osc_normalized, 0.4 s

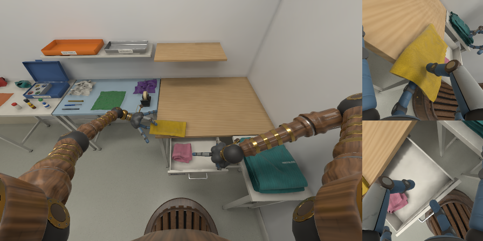R 450 -223 863, 37 -1 -93, -93 5 -37, 57, tips 0 -38 179, 146 0 157, 0 38 179, -144 0 159. L 720 211 803, -8 -88 -47, -4 -47 88, 30, tips 0 25 179, 146 0 158, 0 -25 179, -146 0 158. Base. Head 0 52. Camera 112 0 1659, 61 0 -79, 0 -100 0

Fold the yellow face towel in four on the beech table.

[0.000, 0.000, 0.000, 0.000, 0.000, 0.000, 0.42, 0.000, 0.000, 0.000, 0.000, 0.000, 0.000, 0.000, 0.000, 0.000, 0.000, 0.000, 0.000, 0.005, 0.016, 0.006, 0.000, 0.000, 0.000, 0.80, 0.000, -0.022, 0.009, 0.012, 0.000, -0.006, 0.000, 0.011, 0.012, 0.002, 0.000, -0.006, 0.000, 0.000, 0.000, 0.000, 0.000]
